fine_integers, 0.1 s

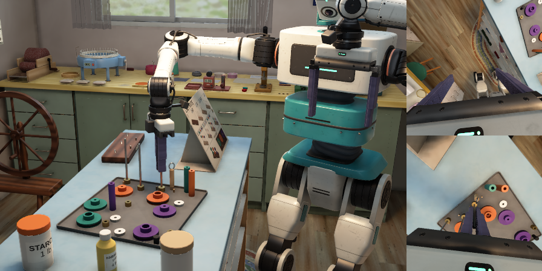R 439 -383 842, 0 0 -100, 51 86 0, 8. L 410 161 1101, 0 0 -100, 0 -100 0, 128. Base. Camera 1489 536 1419, -77 -55 -32, -59 81 1
43946,-38334,84217,8353,30249,-38,790,41008,16137,110123,31412,20,-5,12800,0,0,0

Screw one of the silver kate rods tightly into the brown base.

43941,-38342,84203,8357,30257,-46,43,41012,16137,110131,31410,21,-4,12800,0,0,6
